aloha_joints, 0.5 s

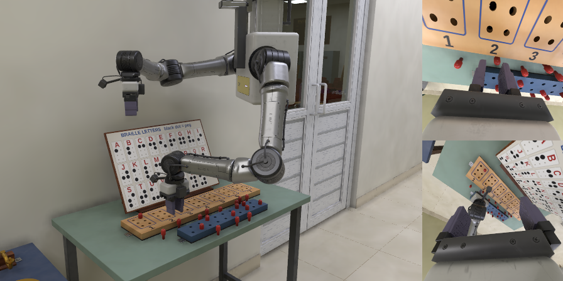R joints 81 -15 -73 56 72 -101 68, 540 177 396, 0 0 -100, 0 -100 0, 94. L joints 7 33 -28 102 32 -91 -26, 397 279 52, 0 0 -100, -82 -57 0, 26. Torso joints 508. Base. Camera 457 1499 581, -15 -96 -22, -99 15 1
[0.119, 0.578, -0.490, 1.776, 0.562, -1.591, -0.446, 0.28, 1.419, -0.260, -1.267, 0.979, 1.252, -1.766, 1.185, 1.00, 0.508, 0.000, 0.000, 0.000]

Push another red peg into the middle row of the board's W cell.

[0.057, 0.606, -0.481, 1.795, 0.560, -1.546, -0.445, 0.28, 1.419, -0.260, -1.268, 0.979, 1.252, -1.766, 1.185, 1.00, 0.508, 0.000, 0.000, 0.000]
